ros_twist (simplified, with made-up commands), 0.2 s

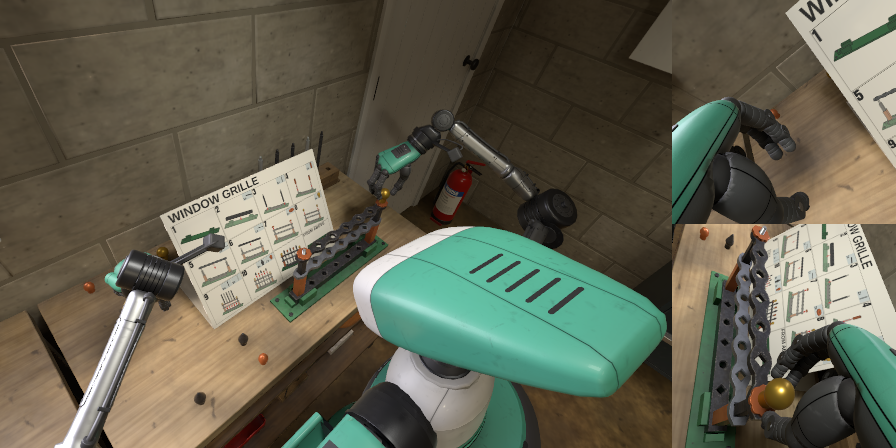R 434 -339 227, -1 1 -100, 42 91 1, 30, tips 15 25 124, 24 69 125, 6 70 125, -10 41 66, -22 40 59. L 523 235 213, 1 -2 -100, -100 1 -1, 39, tips 15 -20 124, 24 -74 126, 7 -74 125, -10 -40 66, -21 -39 59. Base. Camera 97 322 815, 41 -57 -71, -71 -69 15

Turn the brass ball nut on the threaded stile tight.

right_twist: {linear: {x: 0.004, y: 0.005, z: 0.004}, angular: {x: 0.01, y: -0.04, z: 1.94}}
right_gripper: {position: 0.030}
right_thumb: {thumb_x: 0.000, thumb_y: 0.000, thumb_z: 0.000}
right_index: {index_x: 0.000, index_y: 0.000, index_z: 0.000}
right_middle: {middle_x: 0.000, middle_y: 0.000, middle_z: 0.000}
right_ring: {ring_x: 0.000, ring_y: 0.000, ring_z: 0.000}
right_little: {little_x: 0.000, little_y: 0.000, little_z: 0.000}
left_twist: {linear: {x: 0.000, y: 0.000, z: 0.000}, angular: {x: 0.00, y: 0.00, z: 0.00}}
left_gripper: {position: 0.039}
left_thumb: {thumb_x: 0.000, thumb_y: 0.000, thumb_z: 0.000}
left_index: {index_x: 0.000, index_y: 0.000, index_z: 0.000}
left_middle: {middle_x: 0.000, middle_y: 0.000, middle_z: 0.000}
left_ring: {ring_x: 0.000, ring_y: 0.000, ring_z: 0.000}
left_little: {little_x: 0.000, little_y: 0.000, little_z: 0.000}
cmd_vel: {linear: {x: 0.000, y: 0.000}, angular: {z: 0.00}}
